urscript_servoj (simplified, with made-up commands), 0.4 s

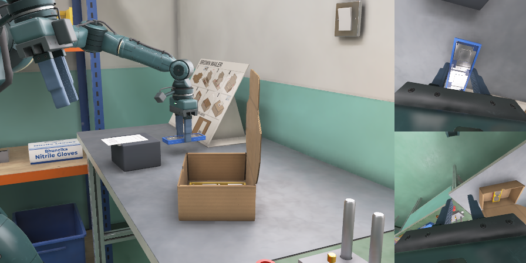R joints 128 52 -104 139 102 -82 84, 326 -162 266, 27 2 -96, -2 100 2, 36. L joints 91 66 -112 80 94 -70 41, 472 462 51, 1 0 -100, -46 89 0, 49. Torso joints 338. Base. Camera 555 -816 358, -3 97 -22, 100 3 -1
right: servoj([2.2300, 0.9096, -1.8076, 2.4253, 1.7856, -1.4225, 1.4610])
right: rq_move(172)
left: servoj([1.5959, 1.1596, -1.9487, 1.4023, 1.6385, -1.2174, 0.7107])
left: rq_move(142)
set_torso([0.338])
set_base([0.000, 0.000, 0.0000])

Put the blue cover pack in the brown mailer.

right: servoj([2.2283, 0.9097, -1.8095, 2.4264, 1.7825, -1.4214, 1.4617])
left: servoj([1.6889, 1.0092, -1.9347, 1.5343, 1.6444, -1.3113, 0.8752])
left: rq_move(171)
set_base([0.000, 0.000, -0.0001])
